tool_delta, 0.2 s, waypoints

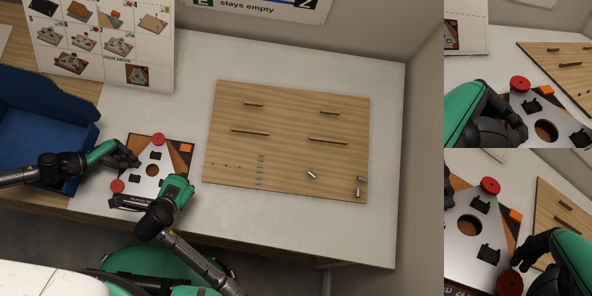R -129 1089 219, 1 100 -1, 34 0 94, 42, tips 15 18 124, 24 75 125, 6 75 126, -10 41 63, -22 39 57. L -242 1103 306, 74 61 -28, -36 0 -93, 0, tips 16 -47 123, 17 -54 126, 6 -45 63, -10 -43 56, -22 -42 51. Base. Camera 1146, 0 95 31, 100 0 0

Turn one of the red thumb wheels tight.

R500500496499501390499t500500500i501499500m500500500r500500504l500500503 L491500506499498499500t505465478i509544471m500500500r500500500l500500500 B500500500
